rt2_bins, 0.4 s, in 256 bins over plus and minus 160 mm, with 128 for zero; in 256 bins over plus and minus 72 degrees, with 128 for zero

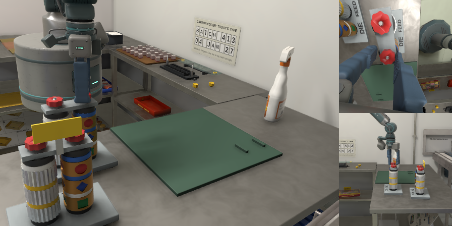R 515 -339 193, 0 0 -100, -71 71 0, 45. Camera 1083 -844 477, -48 78 -41, 83 55 7

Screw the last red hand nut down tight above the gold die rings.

0 125 116 128 128 128 213 129
